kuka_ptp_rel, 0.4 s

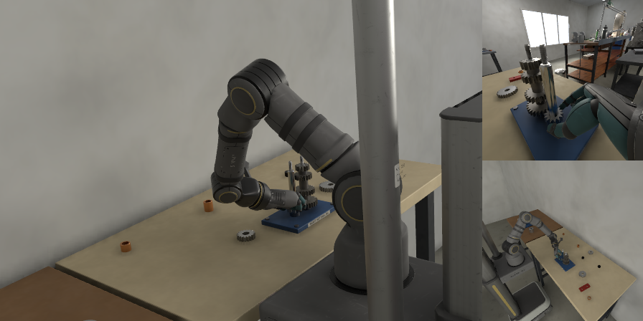R joints -18 40 -25 112 133 -60 22, 400 -209 37, 32 -67 -66, -90 -43 0, 21, tips 13 16 105, 12 62 106, 5 38 54. Torso joints 541. Base. Camera -487 876 624, 66 -69 -31, -74 -66 -11

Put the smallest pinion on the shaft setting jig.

PTP_REL {A1 -12.62, A2 -8.24, A3 3.54, A4 6.75, A5 -8.10, A6 -0.21, A7 0.92}
GRIP(28.7)
SET_thumb({thumb_x 0.0, thumb_y -4.0, thumb_z 0.0})
SET_index({index_x -0.1, index_y 6.2, index_z 0.3})
SET_middle({middle_x 0.0, middle_y -0.1, middle_z 5.2})
